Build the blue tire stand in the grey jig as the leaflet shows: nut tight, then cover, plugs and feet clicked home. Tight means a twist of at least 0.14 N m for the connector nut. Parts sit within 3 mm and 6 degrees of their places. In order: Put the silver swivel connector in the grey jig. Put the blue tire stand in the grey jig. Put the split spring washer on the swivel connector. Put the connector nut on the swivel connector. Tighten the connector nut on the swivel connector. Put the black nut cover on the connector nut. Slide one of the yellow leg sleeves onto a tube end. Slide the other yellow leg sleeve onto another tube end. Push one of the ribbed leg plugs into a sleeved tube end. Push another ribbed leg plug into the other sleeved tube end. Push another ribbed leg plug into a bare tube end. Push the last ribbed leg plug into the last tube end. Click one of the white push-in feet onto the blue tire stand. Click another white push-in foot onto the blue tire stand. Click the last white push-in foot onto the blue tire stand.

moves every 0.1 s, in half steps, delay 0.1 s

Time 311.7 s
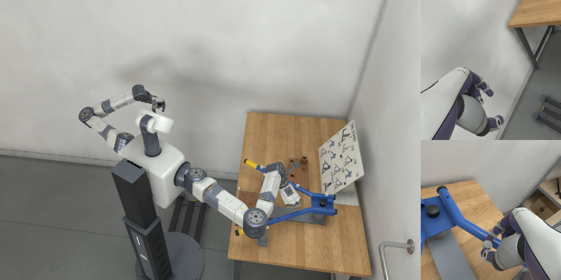C543 R595853504525596512539502408005t515532624i516560625m506545562r490542556l478542551e535806448 L414830660500600500432500427024t515481624i515426625m506457574r490460566l479461560e321812631

R513516472494510502500
R507514488
hold
hold
hold
R500510500
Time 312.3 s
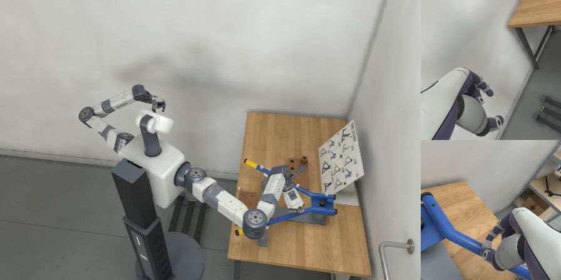C543 R597856500525596509535500406005t515532624i516560625m506545562r490542556l478542551e535805448 L414830660500600500432500427024t515481624i515426625m506457574r490460566l479461560e321812631

R500520500
R500524500
R500518500501500502500
R500510500
R500504500
